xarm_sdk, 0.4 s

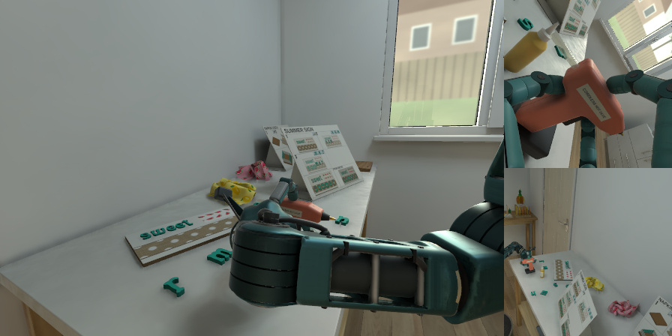R 336 250 116, 73 -68 -6, -60 -68 42, 48, tips 0 -33 141, 27 16 142, -29 17 146. Base. Camera -75 413 287, 96 -20 -19, -21 -98 -3
arm.set_servo_cartesian([336.2, 250.0, 115.7, 97.6, -65.1, 40.1])
arm.set_gripper_position(276)
arm.move_thumb(0.0, -32.5, 140.8)
arm.move_index(27.0, 15.6, 141.7)
arm.move_middle(-28.7, 16.6, 146.4)
base.move(0.0, 0.0, 0.0)

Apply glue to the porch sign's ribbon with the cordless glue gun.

arm.set_servo_cartesian([374.2, 229.8, 133.7, 159.9, -65.7, -8.3])
arm.set_gripper_position(190)
arm.move_thumb(0.0, -26.0, 138.4)
arm.move_index(22.2, 10.7, 139.9)
arm.move_middle(-22.7, 11.6, 144.4)
base.move(-0.3, 0.0, 0.0)
